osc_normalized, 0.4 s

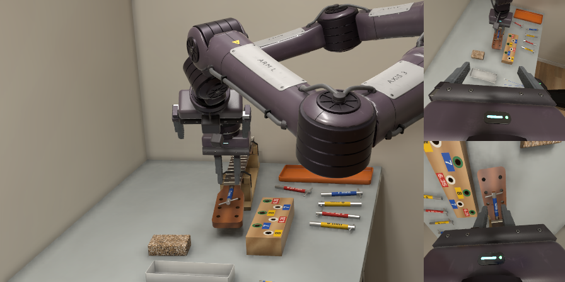R 623 -149 130, 7 -14 -99, 97 24 3, 30. L 517 160 344, 29 -67 -68, -93 -36 -4, 110. Camera -9 1330 711, 40 -87 -29, -92 -39 -7

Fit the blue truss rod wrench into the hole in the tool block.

[0.013, 0.013, -0.016, -0.015, 0.040, 0.048, 0.46, -0.003, -0.001, 0.001, 0.000, 0.000, 0.000, -1.00]
